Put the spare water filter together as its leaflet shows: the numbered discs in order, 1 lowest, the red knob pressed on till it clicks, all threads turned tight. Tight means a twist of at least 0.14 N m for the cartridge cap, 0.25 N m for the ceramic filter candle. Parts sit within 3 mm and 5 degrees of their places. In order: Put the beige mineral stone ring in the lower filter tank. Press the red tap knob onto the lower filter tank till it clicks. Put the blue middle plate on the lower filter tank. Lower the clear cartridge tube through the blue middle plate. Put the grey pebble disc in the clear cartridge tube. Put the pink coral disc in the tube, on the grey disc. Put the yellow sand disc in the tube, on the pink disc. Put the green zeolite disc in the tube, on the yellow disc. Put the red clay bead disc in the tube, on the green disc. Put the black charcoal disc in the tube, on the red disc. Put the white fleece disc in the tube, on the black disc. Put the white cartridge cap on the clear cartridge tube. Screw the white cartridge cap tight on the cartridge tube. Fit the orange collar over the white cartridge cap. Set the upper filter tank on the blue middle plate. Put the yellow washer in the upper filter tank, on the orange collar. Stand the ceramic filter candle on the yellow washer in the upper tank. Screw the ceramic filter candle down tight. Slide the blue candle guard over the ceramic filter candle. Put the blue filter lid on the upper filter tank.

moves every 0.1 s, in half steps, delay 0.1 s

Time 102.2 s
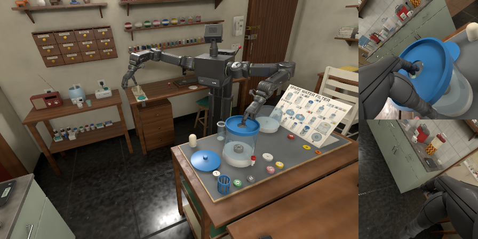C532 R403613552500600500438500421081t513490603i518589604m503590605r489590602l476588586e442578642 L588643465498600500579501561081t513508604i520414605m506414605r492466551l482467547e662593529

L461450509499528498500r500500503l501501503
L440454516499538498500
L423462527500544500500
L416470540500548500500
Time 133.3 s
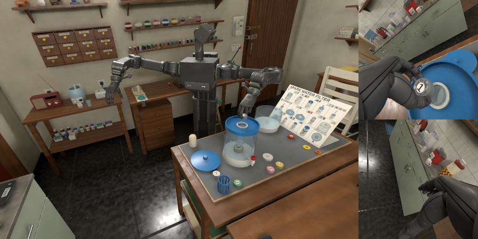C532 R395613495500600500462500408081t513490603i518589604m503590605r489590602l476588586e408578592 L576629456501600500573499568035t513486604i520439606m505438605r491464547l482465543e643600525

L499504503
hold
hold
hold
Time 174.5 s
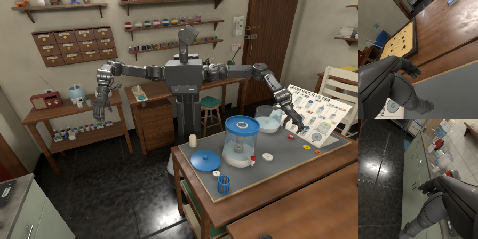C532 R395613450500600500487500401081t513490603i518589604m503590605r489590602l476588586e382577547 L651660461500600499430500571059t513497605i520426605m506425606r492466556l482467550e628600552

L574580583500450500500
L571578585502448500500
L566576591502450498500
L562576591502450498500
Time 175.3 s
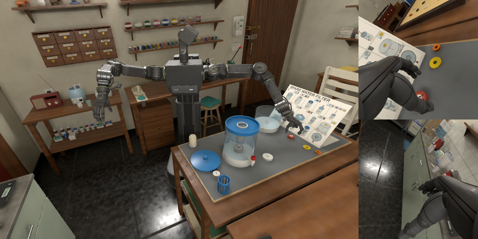C532 R395613450500600500487500401081t513490603i518589604m503590605r489590602l476588586e382577547 L673686487500600499403500524059t513497605i520426605m506425606r492466556l482467550e629601554

L516522540
hold
L502502510502496500500
hold
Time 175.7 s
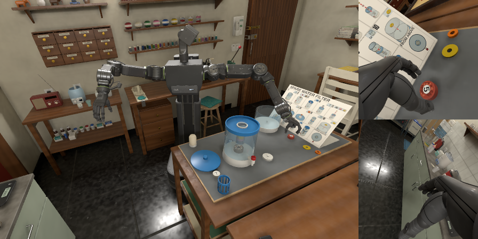C532 R395613450500600500487500401081t513490603i518589604m503590605r489590602l476588586e382577547 L677691495500600499401500511059t513497605i520426605m506425606r492466556l482467550e629602554

hold
hold
L506508501t500498500i500503500m500503500
L512518500t500499500i500501500m500501500
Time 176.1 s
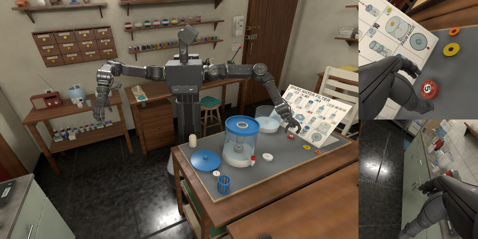C532 R395613450500600500487500401081t513490603i518589604m503590605r489590602l476588586e382577547 L677691496500600500401500510059t513497605i520426605m506425606r492466556l482467550e629602554

L513530501t500494500i500504500m500503499r500500499l500500499
L506536501t500497500i500501500m500502500r499500500l500500501
L503534504t500497500i500503500m500503500l501500500
L498526502t500500499i499500500m500501500l500500501
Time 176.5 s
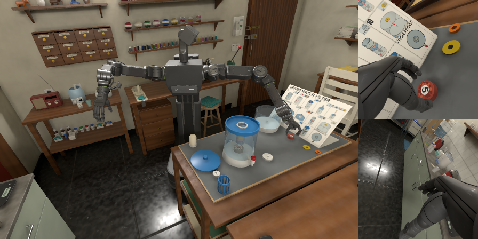C532 R395613449500600500487500401081t513490603i518589604m503590605r489590602l476588586e382577547 L679696495500600500401500510052t513493605i520429605m506428605r492466555l482467550e628605552

L500514502i500499500
Lt500501500i500499500
L498502502
hold
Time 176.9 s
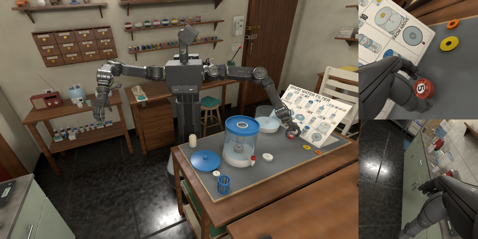C532 R395613450500600500487500401081t513490603i518589604m503590605r489590602l476588586e382577547 L679699495500600500401500510052t513493604i520428605m506429605r491466556l482467550e628607550

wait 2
Lt500497500i500503500m500503500
L500500502t500495500i500505500m500505500
Li500505500
Lt500495500i500505500m500505500
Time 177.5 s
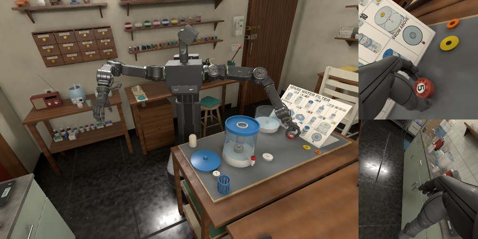C532 R395613450500600500487500401081t513490603i518589604m503590605r489590602l476588586e382577547 L679699496500600500401500510046t513490605i520432605m506432605r491466556l482467550e628607550

Lt500496500i500505500m500505500
Lt500496500i500505500m500505500
Lt500499500i500505500m500502500
Lt499500500i500501500
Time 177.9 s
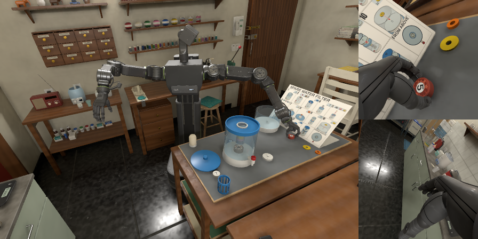C532 R395613450500600500487500401081t513490603i518589604m503590605r489590602l476588586e382577547 L679699496500600500401500510038t513487605i520437605m506437605r491466556l482467550e628607550

L498498500t500494499i500502499m500502499l501500499
Lt501488498i499504499m500505499r501500498l501500498
Lt501485497i499506499m499506498
L498498502r500500497l501500498
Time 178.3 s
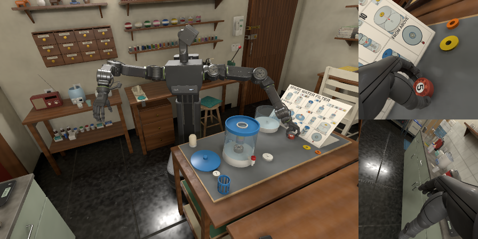C532 R395613450500600500487500401081t513490603i518589604m503590605r489590602l476588586e382577547 L679699495500600500401500510036t513486604i520438605m506437605r492466555l482467549e628607550

Lt501486498i499508499m500508498l501500498
L498496502t501487498r500500498
L496484501r500500498l500500498
L491470496500504500500
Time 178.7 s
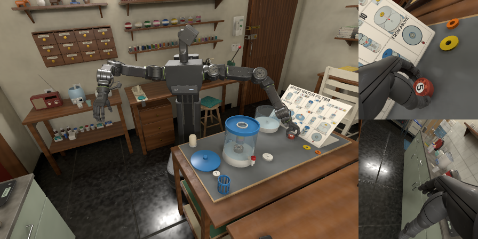C532 R395613450500600500487500401081t513490603i518589604m503590605r489590602l476588586e382577547 L679699495500600500401500510035t513486604i520438605m506438605r492467552l483467547e628607550

L475462479500514500500t501486498i500506499r500500498l500500498
L455460460500526500500
L439456443500538500500r500500498l500500498
L427450431498544500500
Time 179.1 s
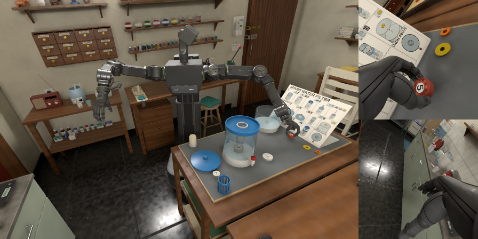C532 R395613450500600500487500401081t513490603i518589604m503590605r489590602l476588586e382577547 L675694491500600500402500519035t513486604i520439605m506438605r492467550l482467545e628604552

L421444426498548500500
L421438424498550500500r500499499l500499499
L421434424500550500500
L421432424500550500500
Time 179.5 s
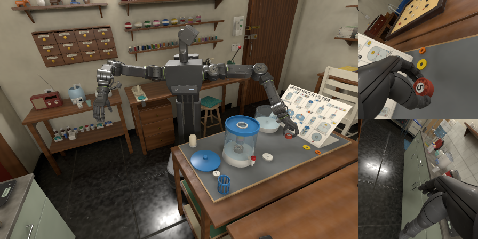C532 R395613449500600500487500401081t513490603i518589604m503590605r489590602l476588586e382577547 L663685480500600500410500543035t513486604i520439605m506438605r492466548l482466543e629601553

L421428424498550500500
L421424426498550500500r499499499l500499500
L424418430498550500500
L425414432500550500500
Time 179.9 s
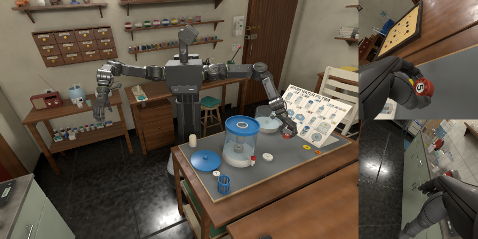C532 R395613449500600500487500401081t513490603i518589604m503590605r489590602l476588586e382577547 L650674467500600500425500566035t513486604i520439605m506438605r492465548l482466543e629600553

L423412434500552500500
L422410437500552500500
L421406443498552500500r500499499
L418404448498550500500
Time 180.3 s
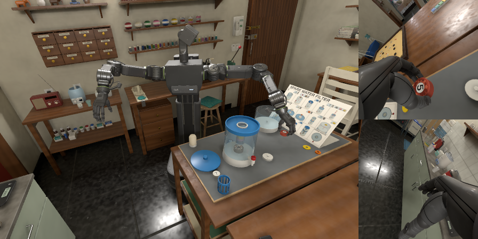C532 R395613449500600500487500401081t513490603i518589604m503590605r489590602l476588586e382577547 L638660456500600500447500585035t513486604i520439605m506438605r491465547l482465543e628601551

L413402457498550500500
L409404464500550500500
L401408474500550500500
L392412483500550502500
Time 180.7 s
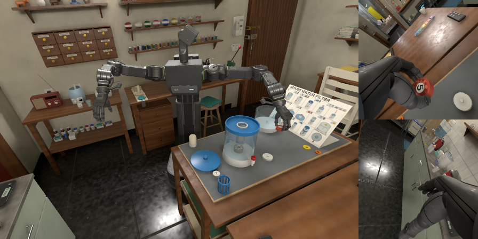C532 R395613450500600500487500401081t513490603i518589604m503590605r489590602l476588586e382577547 L624645449500600500472500596035t513486604i520439605m506438605r491464547l482465543e627602547

L383420498500550502500
L377430509500550502500
L370446521500552500500
L365462530498550500500
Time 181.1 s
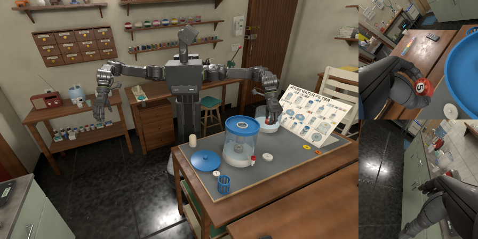C532 R395613449500600500487500401081t513490603i518589604m503590605r489590602l476588586e382577547 L606633448500600500499500600035t513486604i520439605m506438605r491464547l482465543e626602543

L365480536500550500500
L369492539500548502500e496502482
L389502535500540502500e496500480
L414506530500530502500t502486498i499507499
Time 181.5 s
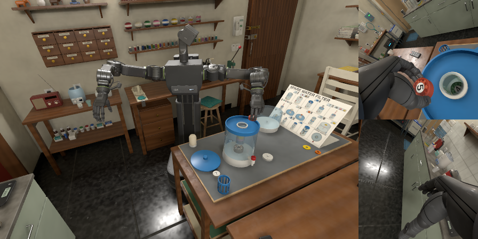C532 R395613450500600500487500401081t513490603i518589604m503590605r489590602l476588586e382577547 L585629453501600500526500597035t513486604i520439605m506438605r491464547l482465543e626603541

L447506521500518502500
hold
hold
hold
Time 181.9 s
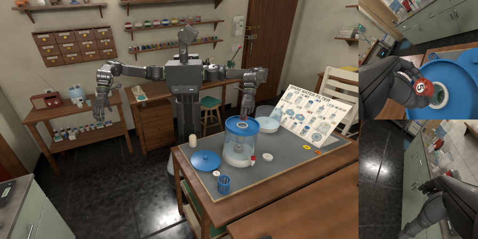C532 R395613450500600500487500401081t513490603i518589604m503590605r489590602l476588586e382577547 L576630456500600499536500593035t514486605i520439605m506438605r491464547l482465543e625603539

hold
L500514502503500504500
L501528504503500505500
L501536504
L501536504
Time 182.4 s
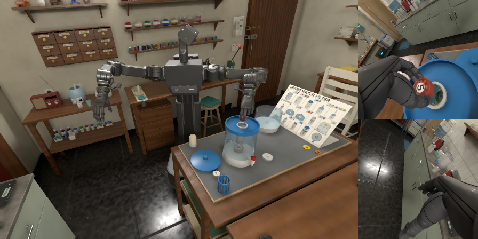C532 R395613450500600500487500401081t513490603i518589604m503590605r489590602l476588586e382577547 L576632456498600501536500593035t514486605i520439605m506438605r491464547l482465543e625603540

L501532504
L500528502
L500518502
hold
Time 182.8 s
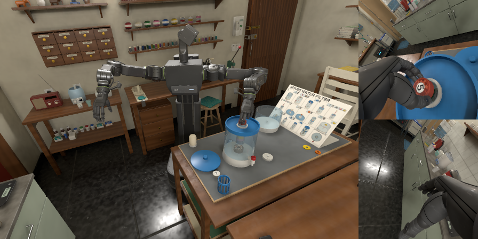C532 R395613450500600500487500401081t513490603i518589604m503590605r489590602l476588586e382577547 L576638456497600501536500593035t514486605i520439605m506438605r491464547l482465543e626603541

hold
hold
hold
Lt500493499i499503499m500503499
L500496502t499500500i500501500m500501500
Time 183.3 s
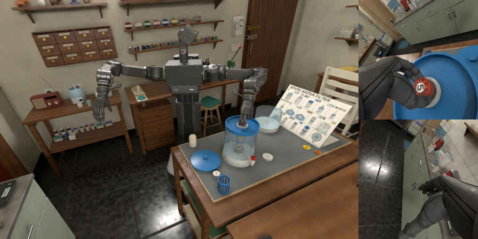C532 R395613450500600500487500401081t513490603i518589604m503590605r489590602l476588586e382577547 L576639456497600501536500593035t514486605i520439605m506438605r491464547l482465543e626603541

Lt500501500i500499500m500499500
L500492502t500501500i500498500m500498500
L498478502t501501500i500497500m500497500
L499458504500502500500t500502500i500497500m500497500
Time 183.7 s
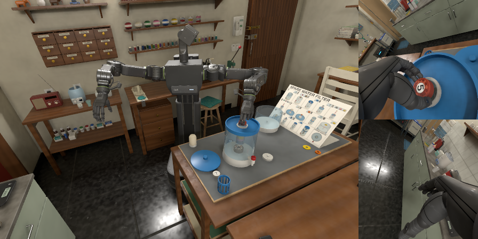C532 R395613450500600500487500401081t513490603i518589604m503590605r489590602l476588586e382577547 L577638456497600501536500593039t513488605i520437605m506436605r491464547l482465543e626603541

L497436507497510496500t500508500i500491500m500492500r500500502l500500501
L493422514497522495500t499508500i500490500m500491500r500501503l501502503
L487416535496534493500r500502506l501502504
L484422562496542491500l500501502
